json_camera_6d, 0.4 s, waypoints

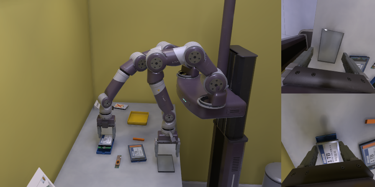R -189 237 1642, 0 90 45, 100 3 -5, 69. L 132 304 1472, 0 92 39, -100 0 -1, 94. Base. Camera 1736, 1 -92 -39
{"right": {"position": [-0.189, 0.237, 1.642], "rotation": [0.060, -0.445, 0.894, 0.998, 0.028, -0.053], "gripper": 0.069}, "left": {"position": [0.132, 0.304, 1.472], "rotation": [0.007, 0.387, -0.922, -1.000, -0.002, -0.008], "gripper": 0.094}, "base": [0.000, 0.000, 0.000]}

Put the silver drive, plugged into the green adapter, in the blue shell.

{"right": {"position": [-0.192, 0.253, 1.650], "rotation": [0.056, -0.458, 0.887, 0.998, 0.030, -0.048], "gripper": 0.059}, "left": {"position": [0.132, 0.304, 1.472], "rotation": [0.007, 0.387, -0.922, -1.000, -0.002, -0.008], "gripper": 0.094}, "base": [0.000, 0.000, 0.001]}
